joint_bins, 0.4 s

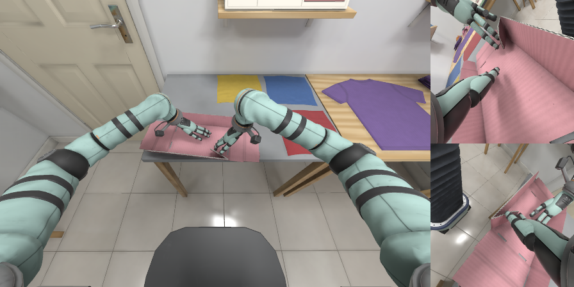R joints 64 36 -47 104 106 -118 27, 457 -84 818, -7 -44 -89, 14 88 -45, 25, tips 47 87 63, 23 121 77, 4 129 86. L joints 60 42 -47 85 100 -79 -23, 552 115 762, 10 14 -99, -6 99 13, 25, tips 47 -87 62, 23 -120 81, 4 -129 86. Torso joints 178. Base. Head 0 45. Camera 180 0 1281, 54 0 -84, 0 -100 0

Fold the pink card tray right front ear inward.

129 129 129 126 128 128 126 81 128 128 128 128 128 129 128 128 128 128 128 128 128 128 128 128 30 128 128 128 128 128 128 128 128 128 128 128 128 128 128 128
